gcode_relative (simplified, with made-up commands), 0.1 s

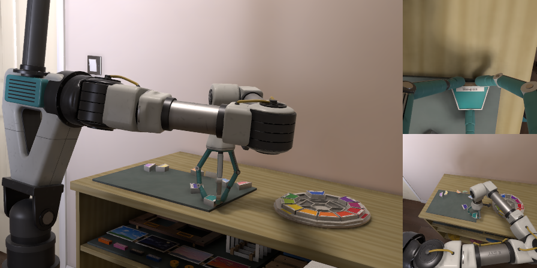R 418 -299 27, 0 0 -100, -90 43 0, 36, tips 0 -15 200, 14 8 199, -36 21 199. Base. Camera -776 -1072 494, 80 56 -19, 58 -81 4

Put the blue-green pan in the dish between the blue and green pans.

G91 G1 X0.0 Y0.0 Z0.0 A0.0 B0.0 C0.0 S19.3
M100 (thumb) 0.0 1.0 -0.8
M100 (middle) 1.5 -1.5 0.9
